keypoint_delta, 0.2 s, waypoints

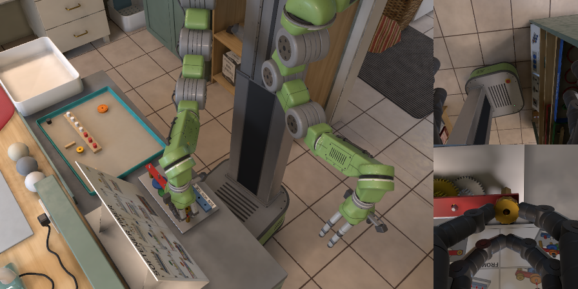R -80 1046 591, 0 100 0, 60 0 -80, 17, tips 18 -16 146, 18 18 146, -18 5 145, -18 -5 145. L 401 1010 527, 0 100 0, -86 0 -51, 126, tips 18 74 147, 18 -74 147, -18 -74 147, -18 74 147. Base. Camera 1135, 2 77 63, 100 -2 0

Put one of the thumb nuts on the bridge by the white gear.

R497501508519500493480500508t500522489i500468485m500472482r500528482 L500500499500501501500500501 B500500500
